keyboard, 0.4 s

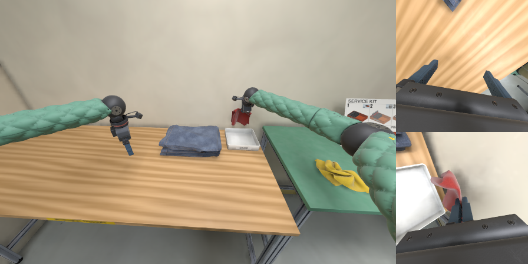R 313 451 964, 4 74 67, 4 -67 74, 4. L -333 452 571, 1 100 9, 45 8 -89, 109. Base. Head 3 33. Camera 1454, 0 55 83, 100 0 0

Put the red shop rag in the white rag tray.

R> f24 w13 x1
